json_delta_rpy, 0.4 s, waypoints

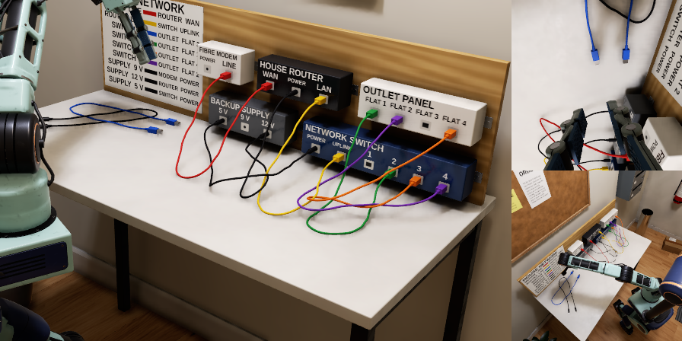R 487 401 1015, 26 -32 -91, 77 64 0, 32. Base. Camera -267 -1205 1492, 52 75 -41, 83 -55 4

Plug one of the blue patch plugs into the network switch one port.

{"arm": {"position": {"x": 15.5, "y": 10.8, "z": -154.8}, "rotation": {"roll": -0.1, "pitch": -0.2, "yaw": -0.7}}, "base": {"forward": -0.1, "left": 0.2, "turn_left": 0.0}}
